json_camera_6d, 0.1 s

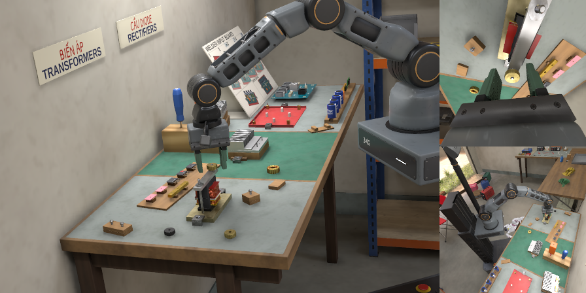R -21 43 1509, 9 94 34, -98 14 -12, 48. Base. Camera 644, -10 -94 -33
{"arm": {"position": [-0.021, 0.043, 1.509], "rotation": [0.155, 0.320, -0.934, -0.984, 0.138, -0.116], "gripper": 0.048}, "base": [0.000, 0.000, 0.000]}

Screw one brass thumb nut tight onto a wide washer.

{"arm": {"position": [-0.021, 0.043, 1.509], "rotation": [0.606, 0.218, -0.765, -0.790, 0.275, -0.548], "gripper": 0.048}, "base": [0.000, 0.000, 0.000]}
